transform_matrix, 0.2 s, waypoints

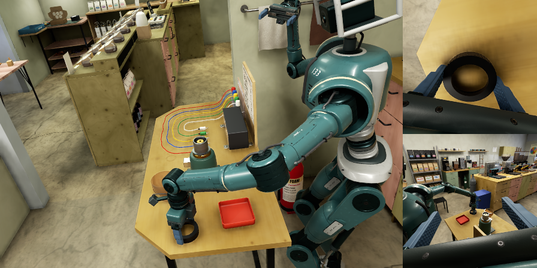R 306 -244 521, 19 98 -7, 96 -18 21, 110. L 479 471 15, 0 0 -100, 0 -100 0, 82. Base. Camera 87 1086 798, 36 -78 -51, -93 -35 -12
right matrix: -0.192 0.962 0.194 0.306 0.107 -0.175 0.979 -0.244 0.976 0.208 -0.070 0.521; gripper: 0.110
left matrix: 1.000 -0.005 -0.003 0.479 -0.005 -1.000 0.001 0.471 -0.003 -0.001 -1.000 0.015; gripper: 0.082
base: 0.000 0.000 0.000

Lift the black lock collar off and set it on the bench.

right matrix: -0.192 0.962 0.194 0.306 0.108 -0.176 0.979 -0.244 0.975 0.209 -0.070 0.521
left matrix: 1.000 -0.004 -0.004 0.479 -0.004 -1.000 -0.001 0.471 -0.004 0.001 -1.000 0.015; gripper: 0.092
